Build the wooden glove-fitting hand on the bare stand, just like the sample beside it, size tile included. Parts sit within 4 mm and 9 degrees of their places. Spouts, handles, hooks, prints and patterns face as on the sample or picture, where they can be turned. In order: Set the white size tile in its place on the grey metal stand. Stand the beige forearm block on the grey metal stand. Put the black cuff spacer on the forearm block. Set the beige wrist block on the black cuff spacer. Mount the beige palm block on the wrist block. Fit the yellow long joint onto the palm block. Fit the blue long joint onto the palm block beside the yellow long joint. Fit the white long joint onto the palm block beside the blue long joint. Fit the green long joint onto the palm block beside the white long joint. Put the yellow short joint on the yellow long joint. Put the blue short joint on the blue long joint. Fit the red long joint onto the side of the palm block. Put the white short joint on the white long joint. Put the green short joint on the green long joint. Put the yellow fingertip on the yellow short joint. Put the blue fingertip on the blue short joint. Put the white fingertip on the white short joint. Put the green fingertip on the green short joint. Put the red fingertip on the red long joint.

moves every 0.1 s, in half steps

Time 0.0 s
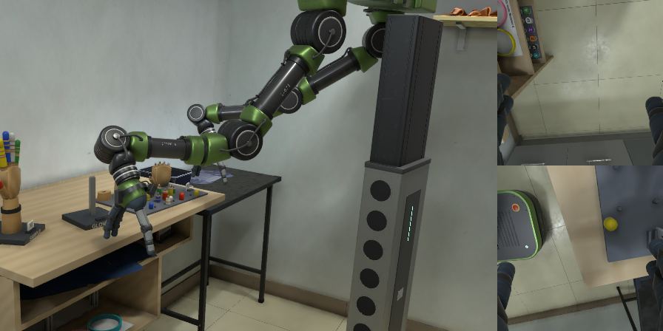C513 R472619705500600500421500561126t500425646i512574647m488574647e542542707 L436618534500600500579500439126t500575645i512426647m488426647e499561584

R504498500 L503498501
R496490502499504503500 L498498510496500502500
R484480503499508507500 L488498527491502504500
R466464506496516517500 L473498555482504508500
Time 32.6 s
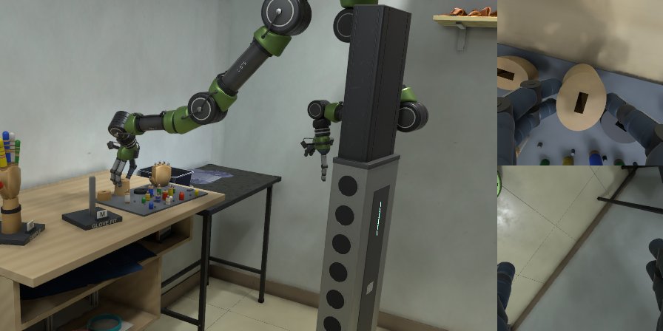C513 R576608735496587549466452581126t500425646i512574647m488574647e642547671 L392625696481598508538500592041t500530645i512474647m488472647e472547642

L501438487500490500500t500480494i500511496m500514496
L499422472500482500500i500513496m500515496
L498416455500470500500
L496420443498460501500m500516496
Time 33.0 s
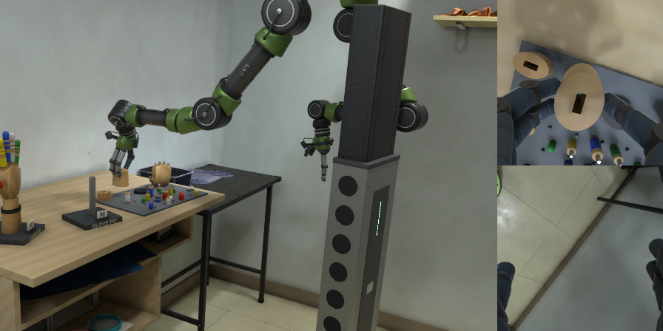C513 R576608735496587549466452581126t500425646i512574647m488574647e642547671 L391614692480598506529500596038t500528645i512473647m488472647e476551639

L496428434498452501500
L496436430498450501500t500483495
L495442426500448500500
L493446422500448500500
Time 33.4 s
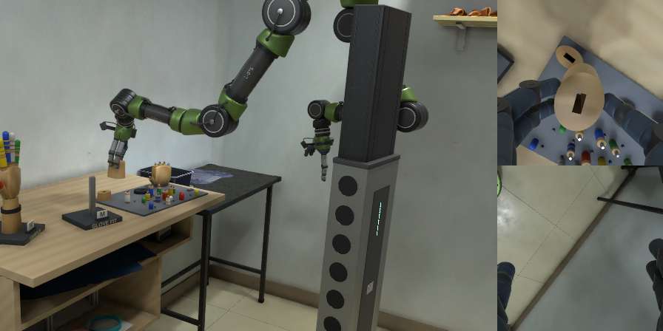C513 R576608735496587549466452581126t500425646i512574647m488574647e642547671 L390605683479598501506501600038t500528645i512473647m488472647e482555635

L494448420499446498500
L494450418499446498500
L493452416498446501500
L492454414498448501500
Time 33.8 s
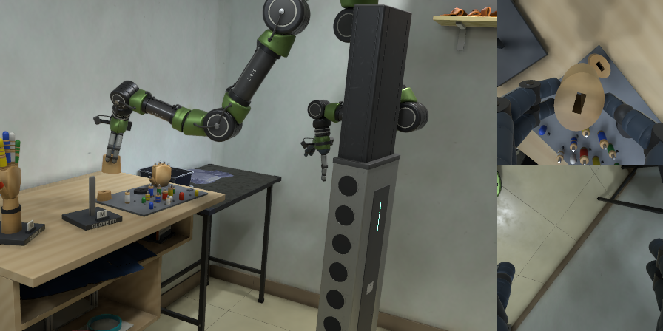C513 R576608735496587549466452581126t500425646i512574647m488574647e642547671 L389597668481598494475501597038t500528645i512473647m488472647e485558631

L493456416498448501500
L492458414498448501500
L492458414498448501500
L491460413498446501500
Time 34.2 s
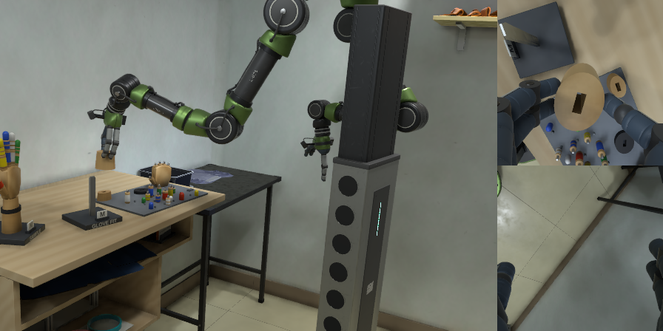C513 R576608735496587549466452581126t500425646i512574647m488574647e642547671 L387591655483598489449501586038t500528645i512473647m488472647e487559628

L493462412500446500500
L493464412500446500500
L493466412499448498500
L492470410497448499500
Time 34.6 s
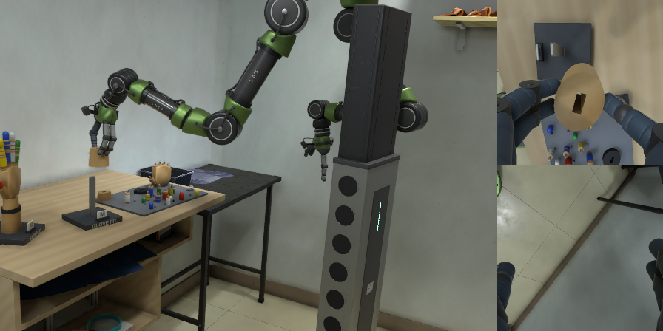C513 R576608735496587549466452581126t500425646i512574647m488574647e642547671 L386586642488598485427502569038t500528645i512473647m488472647e486559625

L492480408497452499500
L492492408498458501500
L495510426498470501500
L498526449
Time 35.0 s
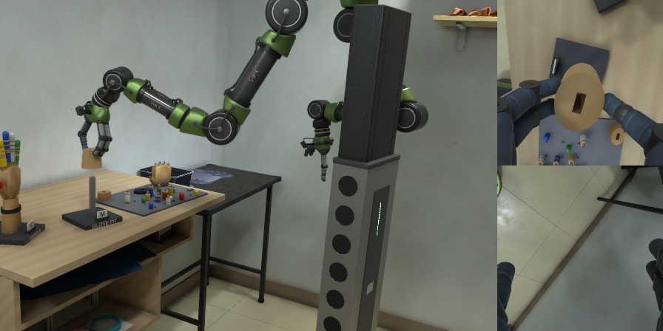C513 R576608735496587549466452581126t500425646i512574647m488574647e642547671 L384585629491598482414502551038t500528645i512473647m488472647e485559622

L502526473
hold
hold
hold
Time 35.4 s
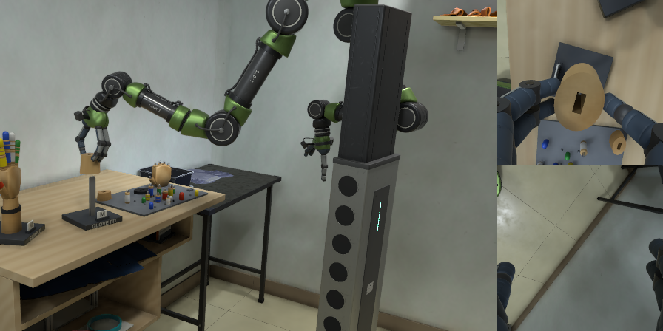C513 R576608735496587549466452581126t500425646i512574647m488574647e642547671 L384588626492598481413503550038t500528645i512473647m488472647e486559622

hold
L503494501
L503490501502500499500
L505488502506500498500
L508492503507502497500
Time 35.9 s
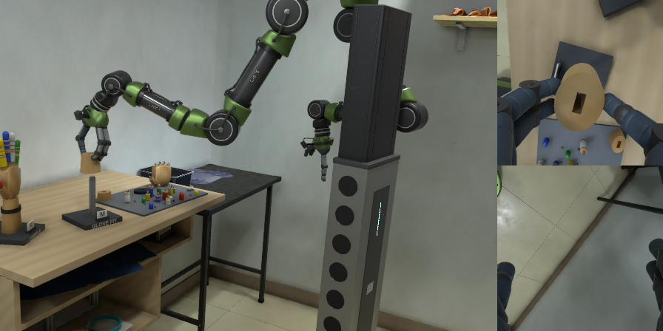C513 R576608735496587549466452581126t500425646i512574647m488574647e642547671 L384587627492598482413503550038t500528645i512473647m488472647e486559622

L510498502507502497500
L508504503
hold
hold
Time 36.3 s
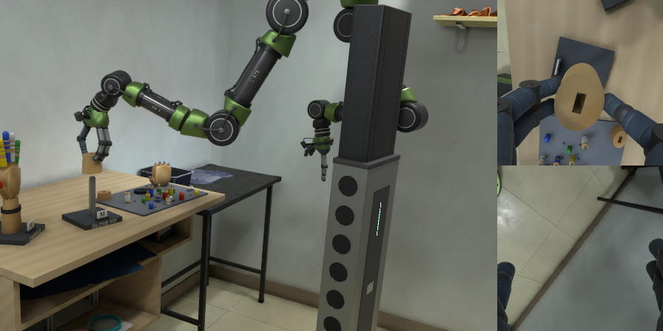C513 R576608735496587549466452581126t500425646i512574647m488574647e642547671 L385588627494599485414502551038t500528645i512473647m488472647e486559621

hold
hold
L504506498
L504512498
L504516498
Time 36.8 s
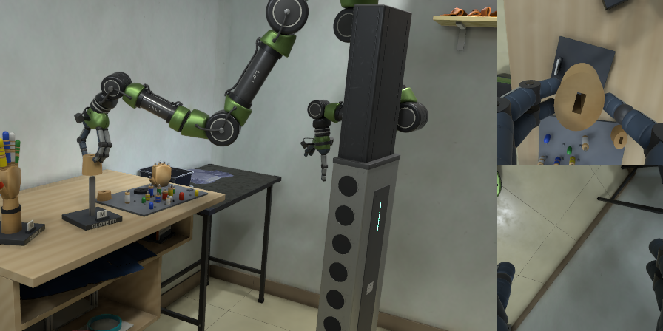C513 R576608735496587549466452581126t500425646i512574647m488574647e642547671 L385589627494599485414502551038t500528645i512473647m488472647e486559621

L502516499
L502514499
L502514499
L503514501
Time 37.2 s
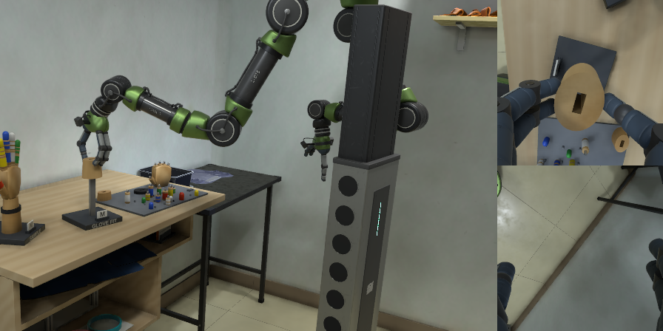C513 R576608735496587549466452581126t500425646i512574647m488574647e642547671 L385592627494599485414502551038t500528645i512473647m488472647e487559621

L503516501
L504522500
L504530498
L504542498
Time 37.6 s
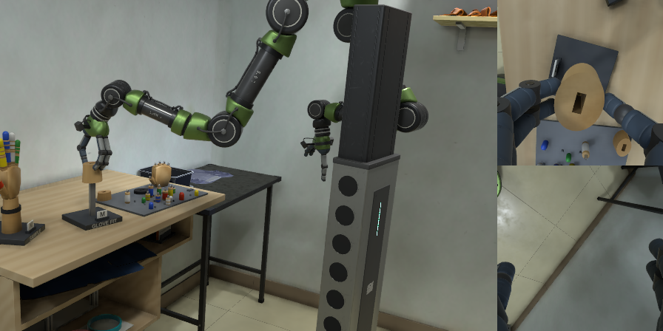C513 R576608735496587549466452581126t500425646i512574647m488574647e642547671 L385595627494599485414502551038t500528645i512473647m488472647e488560621

L502554499
L503564501
L504570500
L504574500
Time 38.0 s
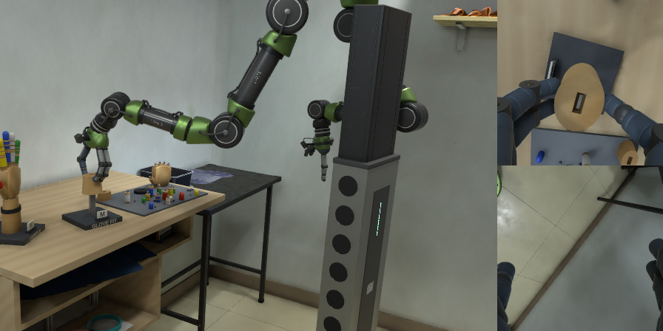C513 R576608735496587549466452581126t500425646i512574647m488574647e642547671 L385606627494599485414502551038t500528645i512473647m488472647e489560621

L504574500
L502572499
L502568499
L502556499t500484496i500514496m500516495
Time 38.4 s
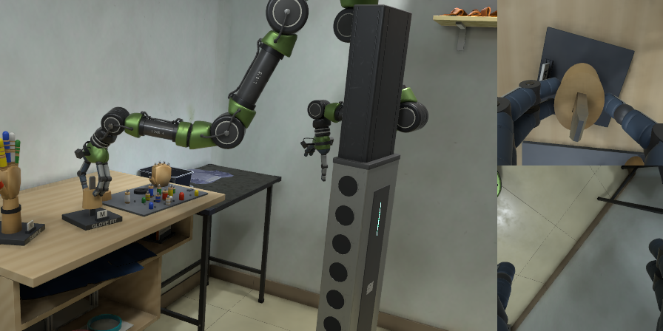C513 R576608735496587549466452581126t500425646i512574647m488574647e642547671 L385616627494599485414503551038t500528645i512473647m488472647e490561621

L503542501
L503528501
L503520501
L502514499
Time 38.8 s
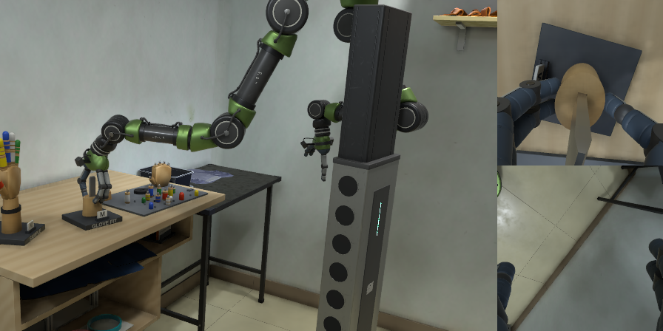C513 R576608735496587549466452581126t500425646i512574647m488574647e642547671 L385622627494599485414502551038t500529645i512474646m488472647e490561621

L504512498
hold
hold
hold
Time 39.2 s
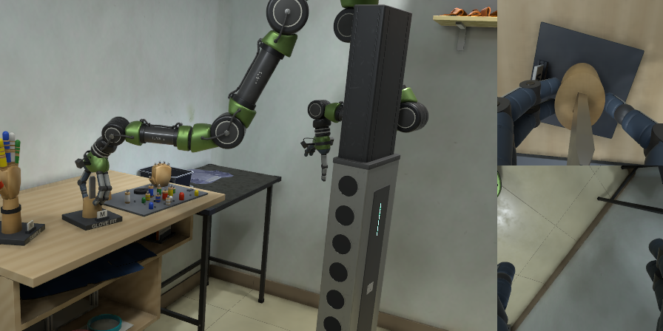C513 R576608735496587549466452581126t500425646i512574647m488574647e642547671 L385623627493599485414502551038t500529645i512474646m488472647e490561621

hold
Lt500491498i500507498m500508498
Lt500499500i500500501m500500501
Lt500502500i500499500m500499500
Lt500503500i500498500m500498500
Lt500504500i500496500m500497500
Lt500508500i500491500m500492500
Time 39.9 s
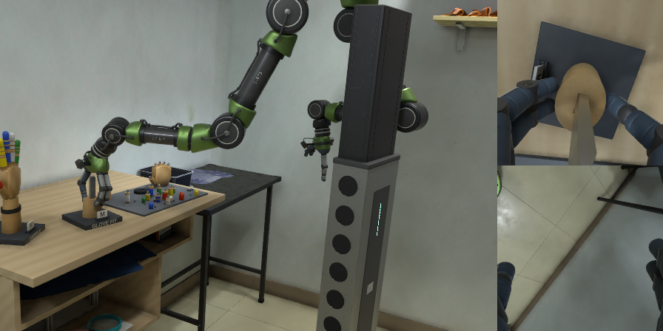C513 R576608735496587549466452581126t500425646i512574647m488574647e642547671 L385624627494599485414502551046t500533645i512470647m488469647e490561621

Lt500515500i500483500m500485500
Lt500516500i500483499m500484499
Lt500511500
Li500494500
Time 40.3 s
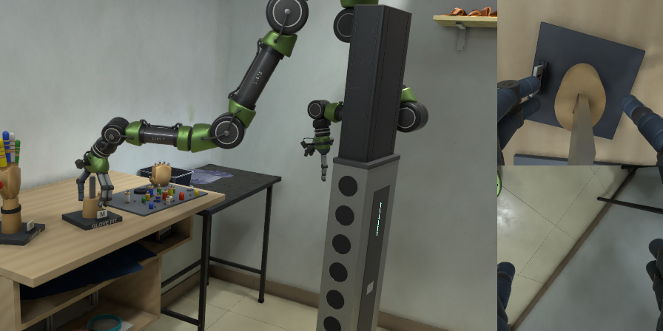C513 R576608735496587549466452581126t500425646i512574647m488574647e642547671 L385624627494599485414502551079t500549645i512453646m488453646e490561621

Lm500497500
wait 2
L503496501
L503488501
L503474501
L504456509502502499500
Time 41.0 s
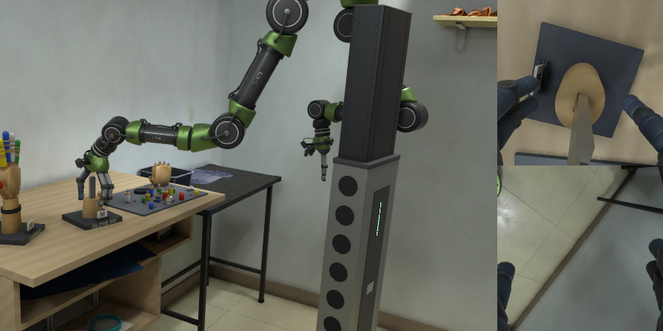C513 R576608735496587549466452581126t500425646i512574647m488574647e642547671 L385623627494599485414502551082t500550645i512451647m488451647e490561621

L509438527502506499500
L520434557503516497500
L529440590503528497500
L536456617504540494500
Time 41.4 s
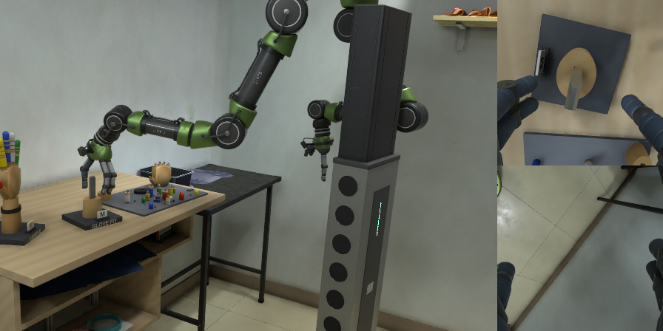C513 R576608735496587549466452581126t500425646i512574647m488574647e642547671 L387614634494599486417502556082t500550645i512451647m488451647e491561622

L541472633506546493500
L544486640506548493500
L545496642508550492500
L545504642508550492500
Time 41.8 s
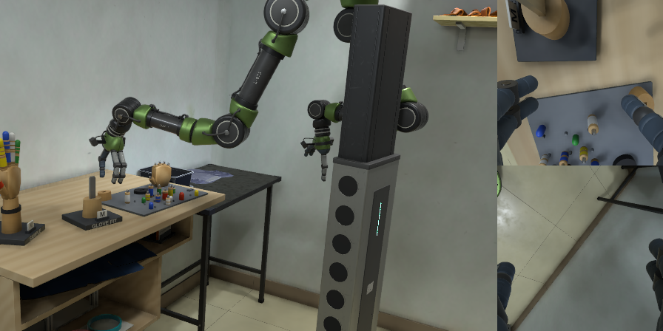C513 R576608735496587549466452581126t500425646i512574647m488574647e642547671 L392611652494599490431503572082t500550645i512451647m488451647e492561627

L542508641508550492500
L542512641508550492500
L542514641508550492500
L544520640506550493500
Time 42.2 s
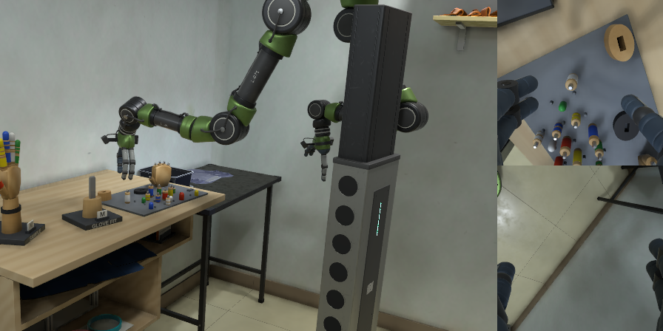C513 R576608735496587549466452581126t500425646i512574647m488574647e642547671 L398612673496600494453503588082t500550645i512451647m488451647e490560632

L544526640506550493500
L542534634506548493500
L538546625507542495500
L532554602507532495500
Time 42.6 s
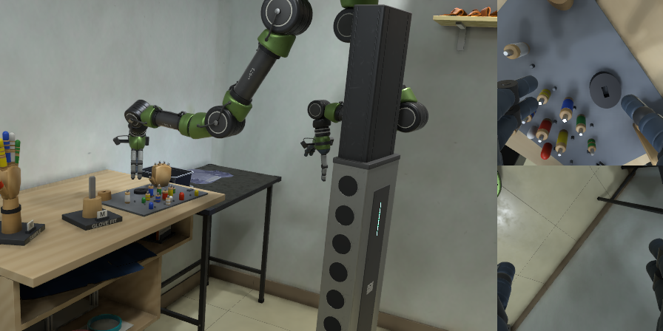C513 R576608735496587549466452581126t500425646i512574647m488574647e642547671 L405617697499600498480502598082t500550645i512451647m488451647e486556640

L523556571506522498500
L514546538
L509530516
hold
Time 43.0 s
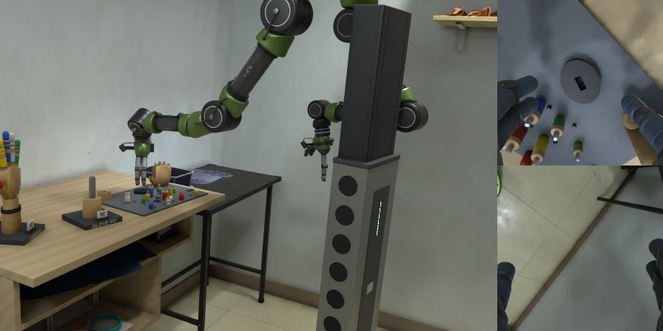C513 R576608735496587549466452581126t500425646i512574647m488574647e642547671 L408625706500600500489500599082t500550645i512451647m488451647e483553645

hold
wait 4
L499498498
hold
hold
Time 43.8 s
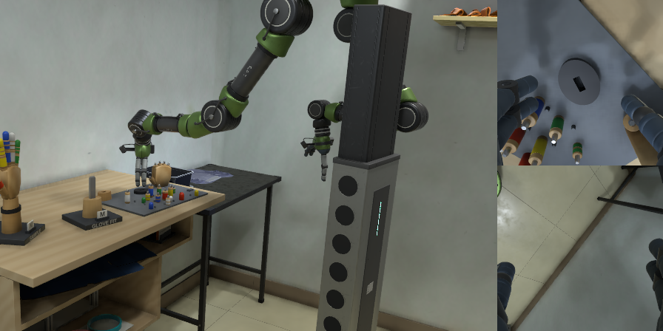C513 R576608735496587549466452581126t500425646i512574647m488574647e642547671 L408626706500600500490500599082t500550645i512451647m488451647e483553645

hold
L501508497t500495500i500504500m500504500
L501518497500498500500m500505500
L501532497t500495500i500505500m500505500
L502538499t500495500i500505500m500505500
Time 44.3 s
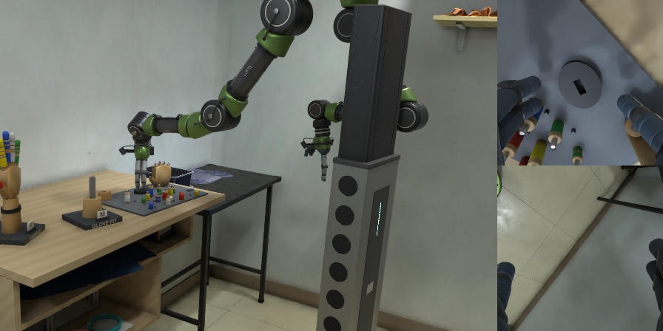C513 R576608735496587549466452581126t500425646i512574647m488574647e642547671 L408628706500600500489500599073t500545645i512455647m488455647e482553645

L502538499500498500500t500495500i500505500m500505500
L502534499t500495500i500505500m500505500
L502526499t500495500i500505500m500505500
L502518499t500495500i500505500m500505500
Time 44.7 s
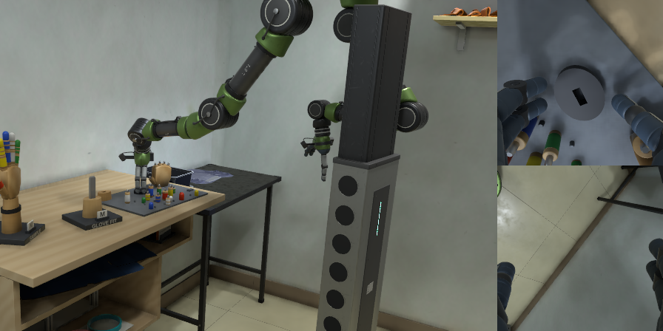C513 R576608735496587549466452581126t500425646i512574647m488574647e642547671 L408634706500600500488500599062t500539645i512461647m488461647e480551646

Lt500495500i500505500m500505500
Lt500495500i500505500m500505500
Lt500495500i500505500m500505500
Lt500495500i500505500m500505500
